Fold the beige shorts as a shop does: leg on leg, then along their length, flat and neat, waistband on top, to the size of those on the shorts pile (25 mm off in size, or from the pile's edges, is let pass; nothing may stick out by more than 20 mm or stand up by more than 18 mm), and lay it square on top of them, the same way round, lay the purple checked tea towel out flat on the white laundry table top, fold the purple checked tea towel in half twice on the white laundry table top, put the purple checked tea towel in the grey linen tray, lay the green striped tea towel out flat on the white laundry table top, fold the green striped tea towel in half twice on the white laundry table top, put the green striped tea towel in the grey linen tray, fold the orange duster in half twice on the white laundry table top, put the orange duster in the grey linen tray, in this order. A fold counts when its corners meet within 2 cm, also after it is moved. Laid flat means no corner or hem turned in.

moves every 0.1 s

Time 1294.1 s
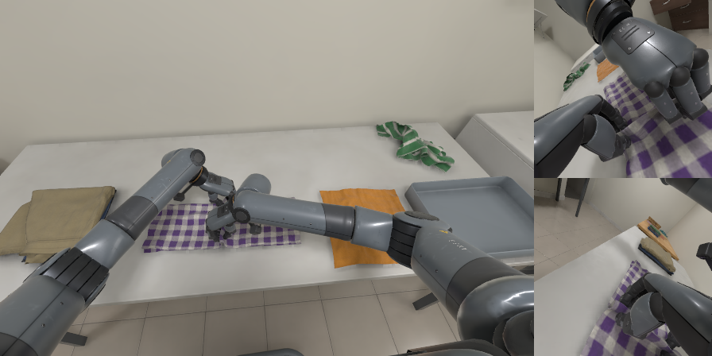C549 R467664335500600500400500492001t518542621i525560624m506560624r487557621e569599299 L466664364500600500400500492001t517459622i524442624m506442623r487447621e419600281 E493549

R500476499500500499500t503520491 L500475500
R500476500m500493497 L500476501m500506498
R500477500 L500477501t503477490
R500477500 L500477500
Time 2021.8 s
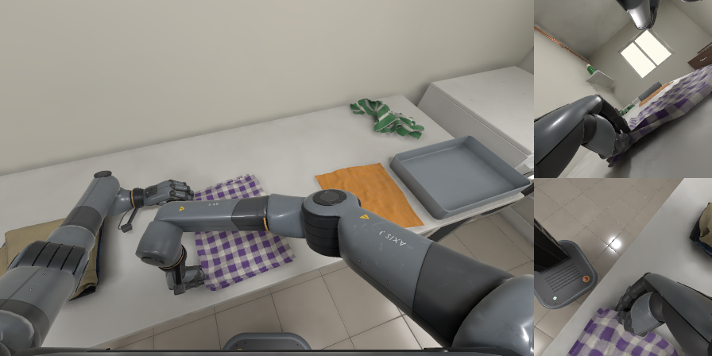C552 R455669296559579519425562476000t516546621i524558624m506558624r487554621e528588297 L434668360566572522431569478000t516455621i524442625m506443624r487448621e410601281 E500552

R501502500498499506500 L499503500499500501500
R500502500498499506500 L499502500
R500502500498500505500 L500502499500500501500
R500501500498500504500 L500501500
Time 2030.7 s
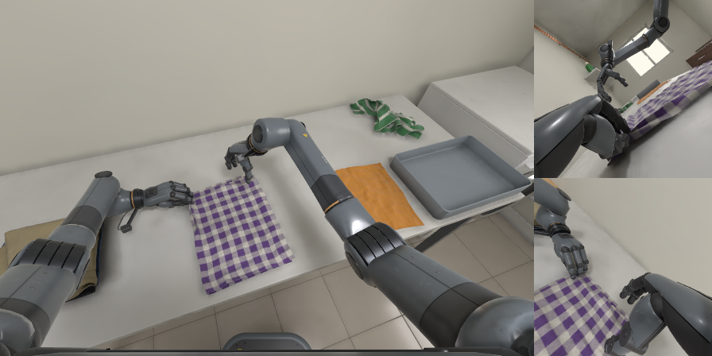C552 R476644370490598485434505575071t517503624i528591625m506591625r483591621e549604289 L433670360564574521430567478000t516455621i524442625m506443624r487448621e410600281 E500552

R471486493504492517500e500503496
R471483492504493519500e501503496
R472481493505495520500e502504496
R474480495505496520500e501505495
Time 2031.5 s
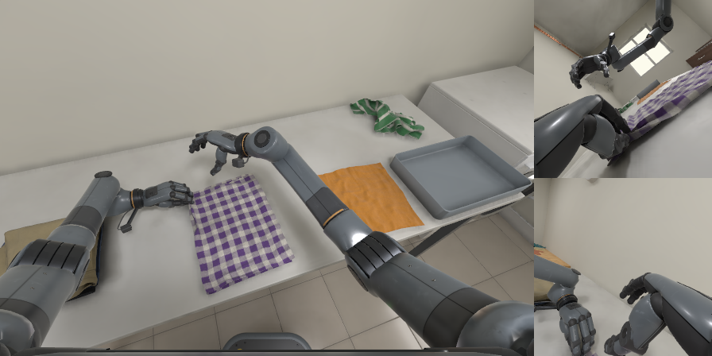C552 R453625368438578496439455565071t517503624i528591625m506591625r483591621e550607285 L433670360564574521430567477000t516455621i524442625m506443624r487448621e410600281 E500552

R497483512501510520500e501505493
R503488516499512518500e501505493
R508495519497515516500e501505493
R513503522495517513500e502505493
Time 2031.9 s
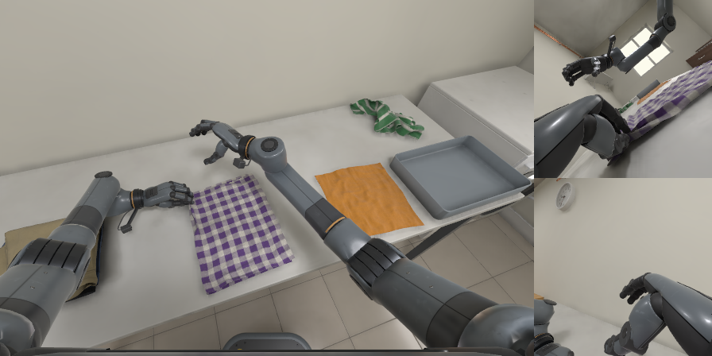C552 R453619375420559509466442575071t517503624i528591625m506591625r483591621e551610283 L433670360564574521430567477000t516455621i524442625m506443624r487448621e410600282 E500552

R516509523495517509500e502504495
R518514523496517504500e502503497
R518517522497516499500e503500500
R517517521498514492500e504497504
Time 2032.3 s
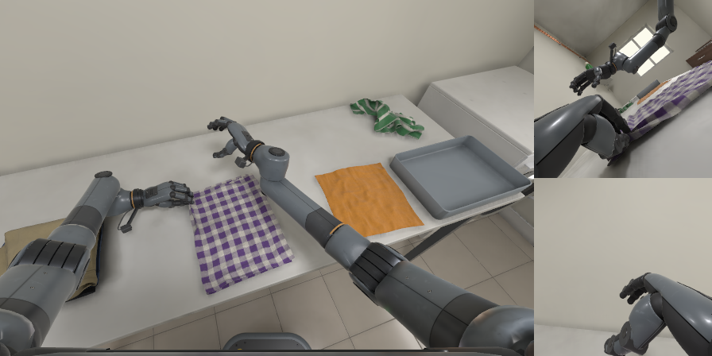C552 R461625386420554526490446584071t517503624i528591625m506591625r483591621e552610282 L433670360564574521430567477000t516455621i524442625m506443624r487448621e410600281 E500552

R514516519501511485500e505494508
R512513516503507479500e506492512
R508510511504502475500e507489515
R506508507505498473500e507486516
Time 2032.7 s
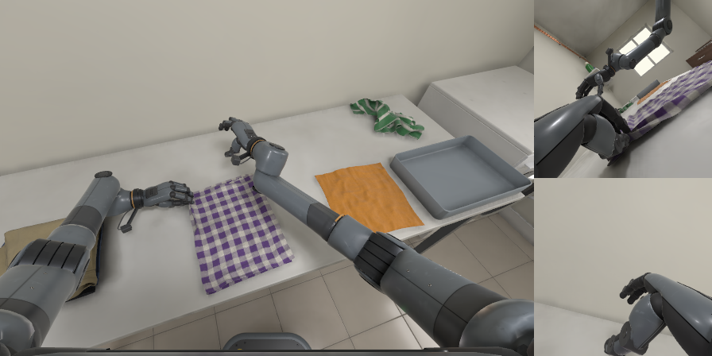C552 R467632393442573535484447583071t517503624i528591625m506591625r483591621e555607287 L433670360564574521430567478000t516455621i524442625m506443624r487448621e410600281 E500552

R506507504506495472500e507485516 L500500499
R505505502505492471500e507484516
R506505499504491472500e506484516
R506505496503489473500e506484515
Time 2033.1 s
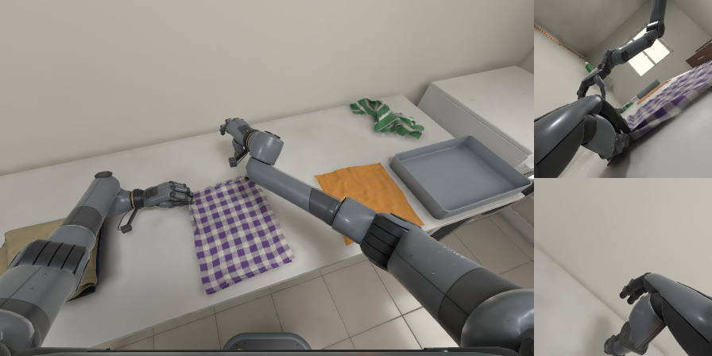C552 R471636394473589537453454576071t517503624i528591625m506591625r483591621e557600294 L433670360564574521430567477000t516455621i524442625m506443624r487448621e410601281 E500552

R508506495503488473500e506484514
R508506493502487474500e505484513
R510506493500486476500e505484512
R510506492499486478500e504486510
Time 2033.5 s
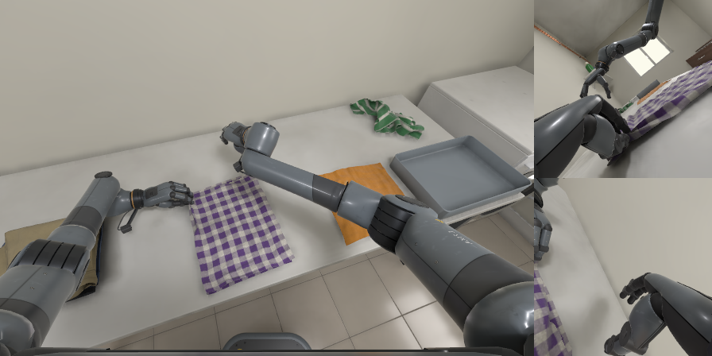C552 R476639391502593537425476562071t517503624i528591625m506591625r483591621e560593299 L433670360564574521430567478000t516455621i524442625m506443624r487448621e410601281 E500552

R510506491499487480500e504487509
R509505491499487482500e503487508
R510504492499488483500e503488507
R509504492499489485500e502490506
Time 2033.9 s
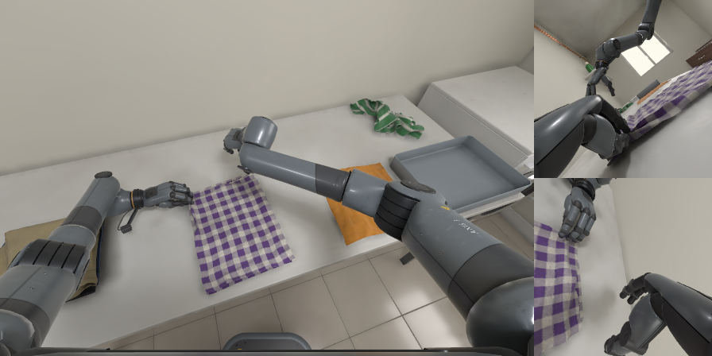C552 R481641387521590539411501546071t517503624i528591625m506591625r483591621e562588303 L433670360564574521430567478000t516455621i524442625m506443624r487448621e410601281 E500552

R508503493498490488500e502491505
R507502494498492490500
R506501495498493492500
R505502496499495494500
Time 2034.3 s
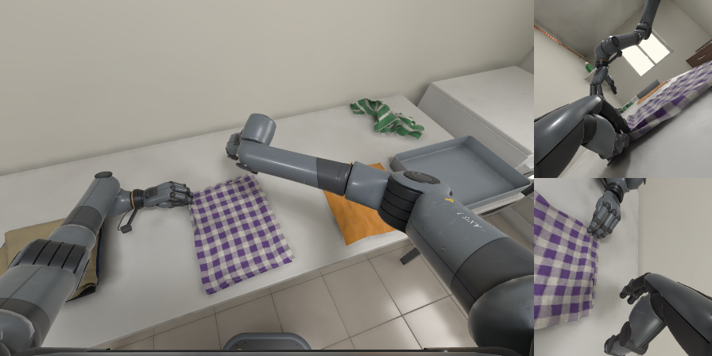C552 R484642385530587540407517533071t517503624i528591625m506591625r483591621e562585304 L433670360564574521430567477000t516455621i524442625m506443624r487448621e410601281 E500552

R503500498499497497500
R501500499 L500500500
R500500500500500499500
hold
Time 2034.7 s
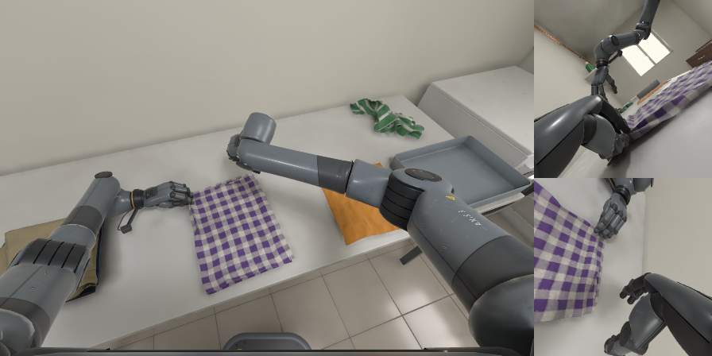C552 R485643384532586540407520531071t517503624i528591625m506591625r483591621e562584305 L433670360564574521430567477000t516455621i524442625m506443624r487448621e410600281 E500552

hold
hold
hold
R500504500
R499510502r500499500
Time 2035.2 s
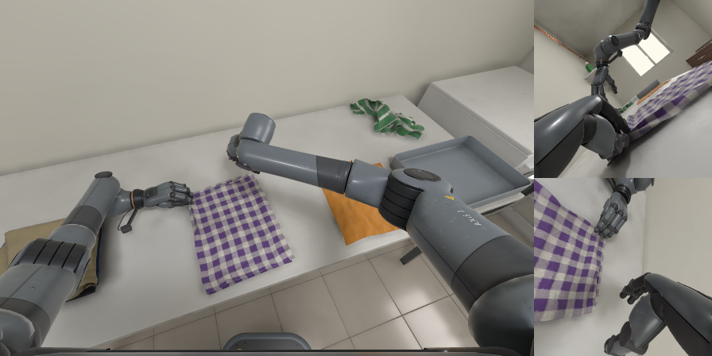C552 R485643384532586540407520531071t517503624i528591625m506591625r483591621e562584305 L433670360564574521430567477000t516455621i524442625m506443624r487448621e410600281 E500552

R497516503t500505500i500498500m500499500
R496519503t500502500m500498500r500498500
R496521504t500503500m500499500
R496521504500500501500t500507500i500496500m500497500r500498500
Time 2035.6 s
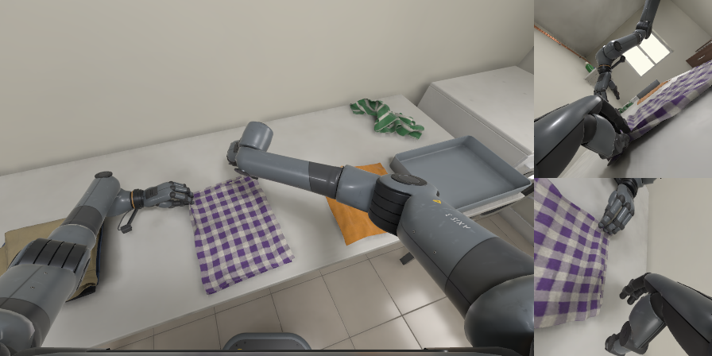C552 R484651386532586540407520531067t517506624i527589625m506590625r484589621e557586304 L433670360564574521430567477000t516455621i524442625m506443624r487448621e410600281 E500552

R496521504t500501500i500499500m500500499r500498500
R496520504t500504500i500497500m500498500r500498500
R497519503t500498500i500499500m500498500
R497516503r500499500
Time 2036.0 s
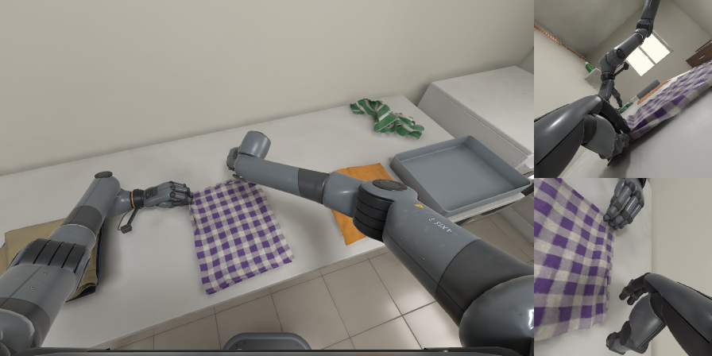C552 R482659387531586540407520531062t517509624i527587625m506588624r484588621e550589302 L433670360564574521430567477000t516455621i524442625m506443624r487448621e410600281 E500552

R498512502r500499500
R498508501
hold
R500501500
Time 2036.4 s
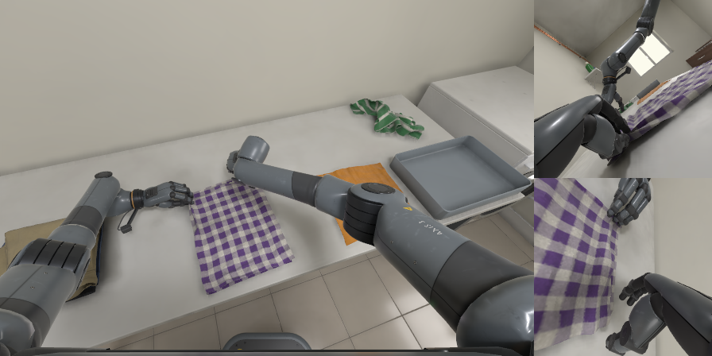C552 R481664388531586540407520531062t517508624i527586625m506587625r484587621e546589302 L433670360564574521430567477000t516455621i524442625m506443624r487448621e410600281 E500552

hold
hold
R500501499
R499503499
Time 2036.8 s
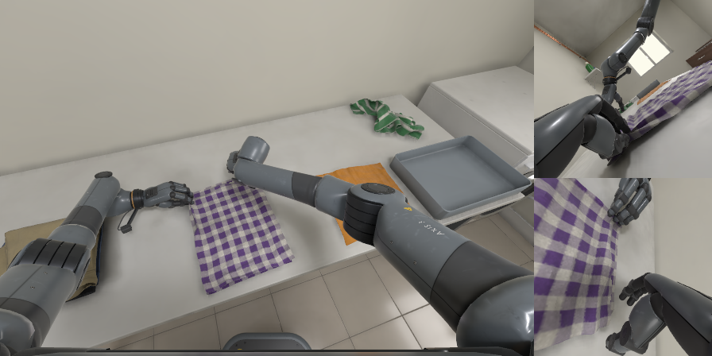C552 R481665388531586540407520531062t517508624i527586625m506587625r484587621e546589302 L433670360564574521430567477000t516455621i524442625m506443624r487448621e410600281 E500552

R499504498
R499505497
R500506497
R500505497
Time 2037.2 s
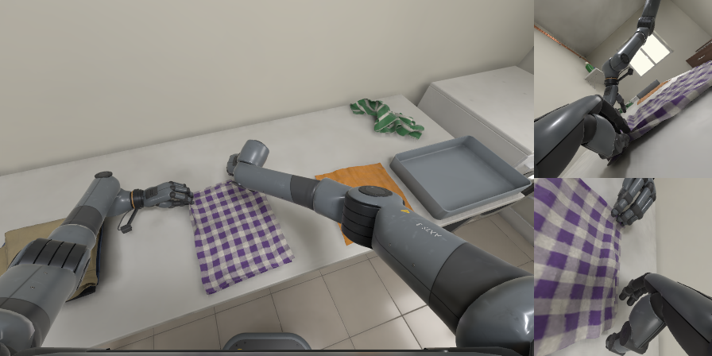C552 R481667387531586540407520531062t517508624i527586625m506587625r484587621e546590301 L433670360564574521430567477000t516455621i524442625m506443624r487448621e410600281 E500552

R499504497
R499504498
R499503498
R499502499
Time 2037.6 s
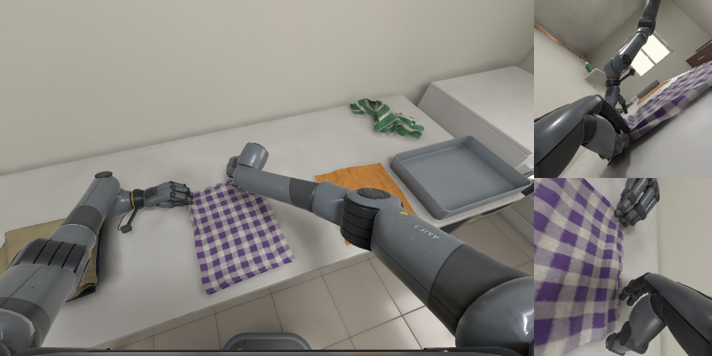C552 R480669386531586540407520531062t517508624i527586625m506587625r484587621e545591300 L433670360564574521430567477000t516455621i524442625m506443624r487448621e410600281 E500552

R500501499
hold
hold
hold
R500501500
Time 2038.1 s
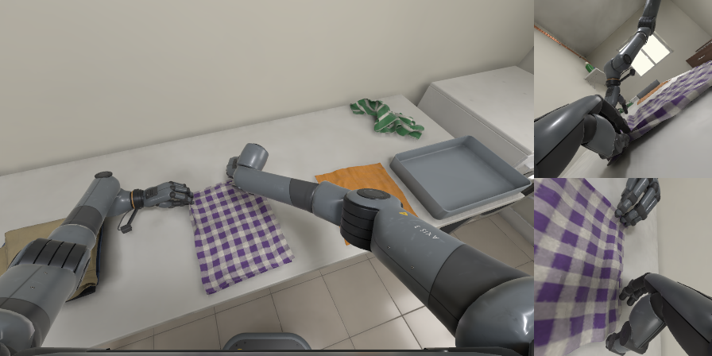C552 R480669386531586540407520531062t517508624i527586625m506587625r484587621e545591300 L433670360564574521430567477000t516455621i524442625m506443624r487448621e410600281 E500552

R500502500
R500503500
R500503500
R500503500
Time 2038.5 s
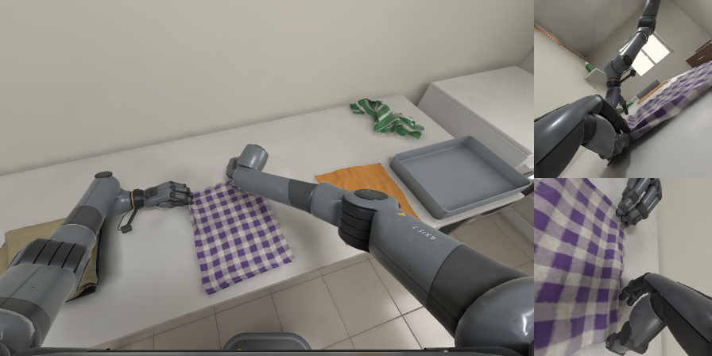C552 R480670386531586540407519531062t517508624i527585625m506587625r484587621e544592300 L433670360564574521430567478000t516455621i524442625m506443624r487448621e410600282 E500552

R501504500
hold
R501503499500500499500i500502500
hold
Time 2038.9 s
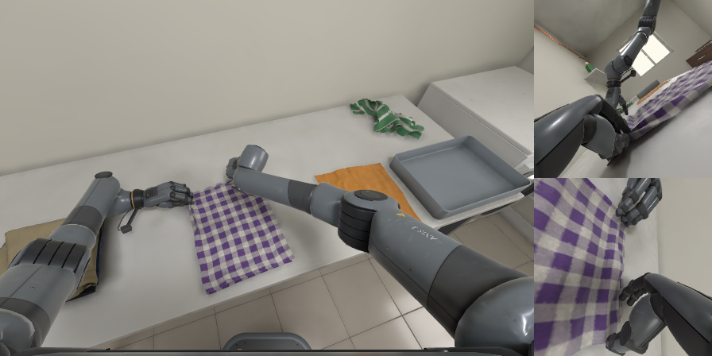C552 R480670386531586541407519531061t517508624i527584625m506587625r484587621e544592300 L433670360564574521430567478000t516455621i524442625m506443624r487448621e410600282 E500552

R502504500i500503500
hold
Ri500504500
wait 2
Ri500504500 L499500500
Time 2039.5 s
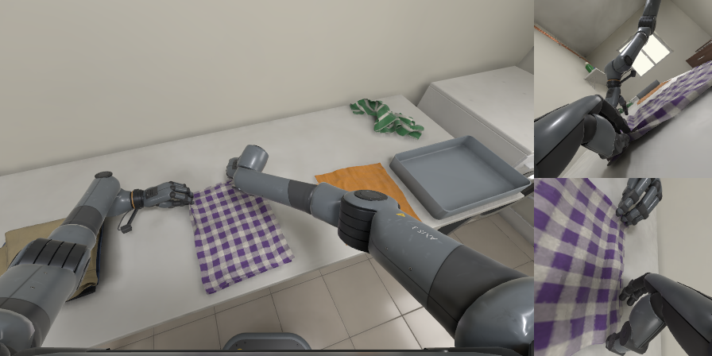C552 R480670387530586541407519531061t517507624i527585625m506587625r484587621e544592300 L433670360564574521430567478000t516455621i524442625m506443624r487448621e410600282 E500552

Ri500505500 L498500500
L497501500
hold
L499500501
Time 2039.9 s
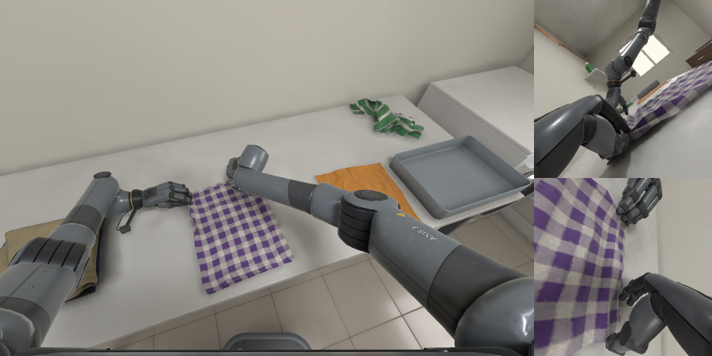C552 R480670387530586541407519531062t517507624i527585625m506587625r484587621e544592300 L432670360564574521430567478000t516455621i524442625m506443624r487448621e410600282 E500552

Ri501506500
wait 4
Ri501506500
L499501501
Ri501507500
R501504500 L500501501
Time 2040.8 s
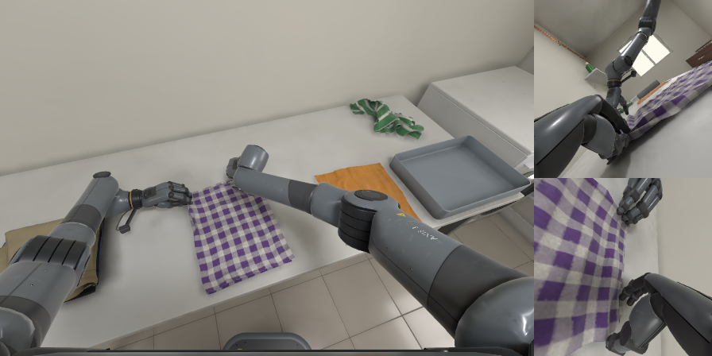C552 R480670387531586541407519531062t517507624i527585625m506587625r484587621e544592300 L432670360564574521430567478000t516455621i524442625m506443624r487448621e410600283 E500552

hold
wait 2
L499501500
L498501500
L497501500
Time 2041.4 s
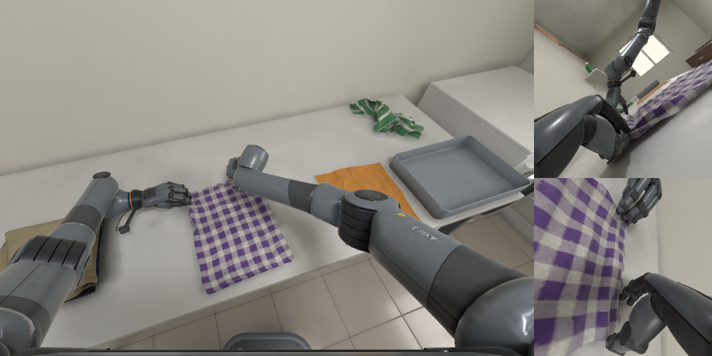C552 R480670387531586541407519531062t517507624i527586625m506587625r484587621e544592300 L432670360564574522430567478000t516455621i524442625m506443624r487448621e410600283 E500552

L497501501
Ri501507499 L498501501499500500500
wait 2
R500503500
hold
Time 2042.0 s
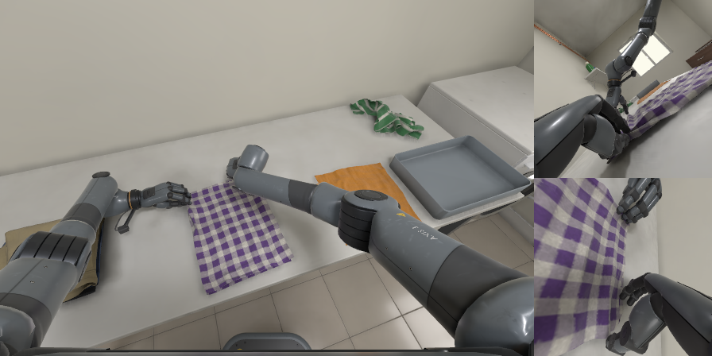C552 R480670387531586541407519531063t517507624i527587624m506587625r484587621e544592300 L431670360564574521430567477000t516455621i524442625m506443624r487448621e410599284 E500552

hold
R501504499i501506500
hold
hold
Ri500505501 L499500500
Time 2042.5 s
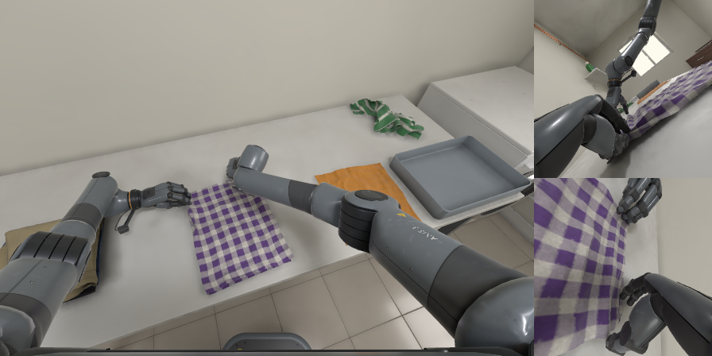C552 R480670387531586541407519531063t517507624i527588624m506587625r484587621e544592300 L431670360564574521430567477000t516455621i524442625m506443624r487448621e410599284 E500552

R500504500 L498501500
Ri500504501 L497501500
R501504500 L498500500
Ri500505499 L498501500
